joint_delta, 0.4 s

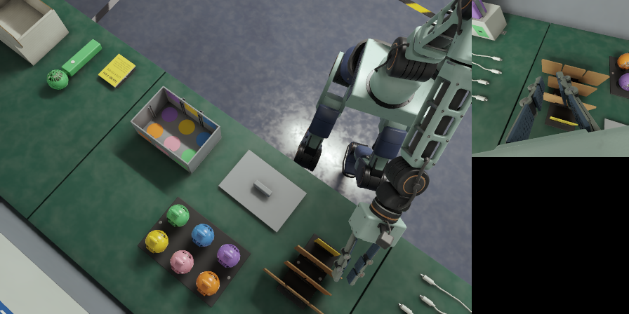R joints -8 11 -8 122 -106 3 -88, 621 -12 158, 74 -7 -67, 13 -96 25, 28. Torso joints 238. Base. Camera 723 -253 1083, -30 -11 -95, -34 94 0

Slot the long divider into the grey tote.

R793584772396271403586500 B500500500
